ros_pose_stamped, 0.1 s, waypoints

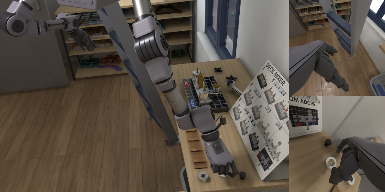R -127 -678 21, 0 0 -100, -48 -88 0, 30, tips 15 16 109, 24 77 110, 5 44 74, -11 40 66, -27 38 60. L 158 250 219, 9 -53 -84, -70 -63 33, 96, tips 15 12 123, 26 -105 124, 5 -106 125, -16 -106 122, -40 -102 103. Base. Camera -828 -941 867, 63 54 -56, 60 -80 -10
right_pose: {position: {x: -0.1267, y: -0.6780, z: 0.0215}, orientation: {x: -0.969, y: 0.247, z: -0.001, w: 0.001}}
right_gripper: {position: 0.0295}
right_thumb: {thumb_x: 0.0155, thumb_y: 0.0160, thumb_z: 0.1087}
right_index: {index_x: 0.0237, index_y: 0.0775, index_z: 0.1098}
right_middle: {middle_x: 0.0050, middle_y: 0.0437, middle_z: 0.0741}
right_ring: {ring_x: -0.0113, ring_y: 0.0399, ring_z: 0.0660}
right_little: {little_x: -0.0271, little_y: 0.0378, little_z: 0.0599}
left_pose: {position: {x: 0.1582, y: 0.2500, z: 0.2188}, orientation: {x: 0.891, y: -0.355, z: 0.146, w: 0.241}}
left_gripper: {position: 0.0960}
left_thumb: {thumb_x: 0.0150, thumb_y: 0.0120, thumb_z: 0.1231}
left_index: {index_x: 0.0259, index_y: -0.1054, index_z: 0.1244}
left_middle: {middle_x: 0.0050, middle_y: -0.1062, middle_z: 0.1253}
left_ring: {ring_x: -0.0161, ring_y: -0.1063, ring_z: 0.1217}
left_little: {little_x: -0.0397, little_y: -0.1020, little_z: 0.1032}
base: {forward: 0.0000, left: 0.0000, turn_left: 0.000}

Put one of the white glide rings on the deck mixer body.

right_pose: {position: {x: -0.1251, y: -0.6768, z: 0.0095}, orientation: {x: -0.970, y: 0.244, z: -0.001, w: 0.001}}
right_gripper: {position: 0.0300}
right_thumb: {thumb_x: 0.0155, thumb_y: 0.0157, thumb_z: 0.1087}
right_index: {index_x: 0.0236, index_y: 0.0777, index_z: 0.1099}
right_middle: {middle_x: 0.0050, middle_y: 0.0441, middle_z: 0.0741}
right_ring: {ring_x: -0.0113, ring_y: 0.0398, ring_z: 0.0664}
right_little: {little_x: -0.0271, little_y: 0.0378, little_z: 0.0600}
left_pose: {position: {x: 0.1589, y: 0.2495, z: 0.2183}, orientation: {x: 0.891, y: -0.357, z: 0.145, w: 0.238}}
base: {forward: 0.0003, left: -0.0002, turn_left: 0.000}
